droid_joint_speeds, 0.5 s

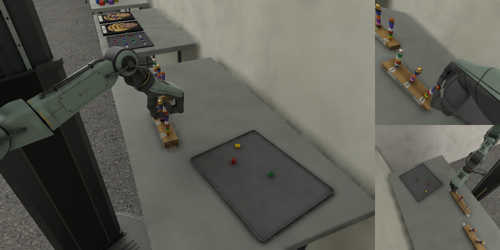R joints -92 -22 125 -9 -68 15, 80 348 105, 0 -1 -100, 21 98 -1, 6, tips 22 38 129, 24 74 130, 8 52 89, -13 48 79. Torso joints 772. Base. Camera 635 -65 594, -59 53 -61, 69 73 -3

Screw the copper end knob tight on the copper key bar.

[0.45, 0.09, -0.07, 0.87, -0.14, -1.44, 0.97, 0.001, 0.002, -0.002, 0.000, 0.000, 0.000, 0.000, 0.000, 0.000, 0.000, 0.000, 0.000, 0.000, 0.000, 0.000, 0.000]
